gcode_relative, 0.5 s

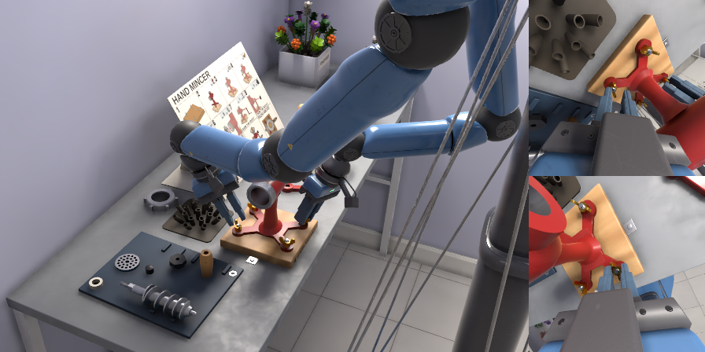R 328 -102 54, 36 10 -93, -31 -92 -22, 17. L 464 -9 71, -44 -12 -89, -74 -51 44, 20. Base. Camera -40 945 901, 34 -76 -55, -91 -42 1

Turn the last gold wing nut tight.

T1 G91 G1 X-0.1 Y-0.3 Z20.1 A-6.8 B-0.7 C17.1 S20.0
T2 G91 G1 X-0.6 Y0.4 Z2.4 A24.8 B-4.7 C50.2 S19.8
